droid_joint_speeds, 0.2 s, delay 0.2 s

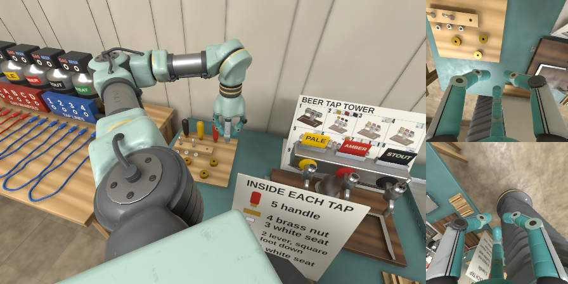R joints 116 54 -92 119 -110 123 32, 395 -258 371, 0 0 -100, -99 14 0, 24, tips 0 -20 147, 17 10 147, -17 10 146. L joints 102 98 -97 120 -127 115 -17, 292 503 230, 0 -1 -100, 100 -2 0, 28, tips 0 22 147, 19 -11 146, -19 -11 146. Torso joints 389. Base. Head 67 44. Camera 57 77 668, 28 66 -70, 92 -40 0

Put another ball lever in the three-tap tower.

[0.00, 0.00, 0.00, -0.01, 0.00, 0.00, 0.00, 0.84, 0.000, 0.000, 0.000, 0.000, 0.000, 0.000, 0.000, 0.000, 0.000, 0.00, 0.28, -0.25, -0.48, 0.04, -0.38, -0.55, 0.80, 0.000, 0.000, 0.000, 0.000, 0.000, 0.000, 0.000, 0.000, 0.000, 0.000, 0.000, 0.000, 0.00, 0.00, 0.00]
